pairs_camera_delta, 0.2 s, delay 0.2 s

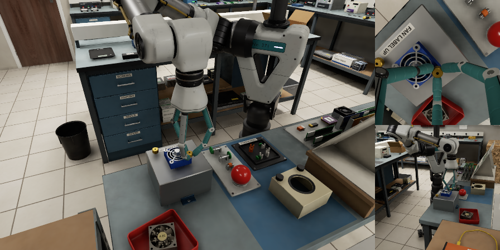R 5 74 616, 0 83 56, 66 42 -62, 13, tips 0 -13 199, 11 7 199, -11 6 199. Camera 531, 0 -83 -56

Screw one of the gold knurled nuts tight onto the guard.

position x=+0 y=-3 z=-2 rotation rx=+0.0 ry=-5.7 rz=-4.0 grip=+6 thumb thumb_x=+0 thumb_y=-4 thumb_z=+0 index index_x=+3 index_y=+2 index_z=+0 middle middle_x=-3 middle_y=+2 middle_z=+0
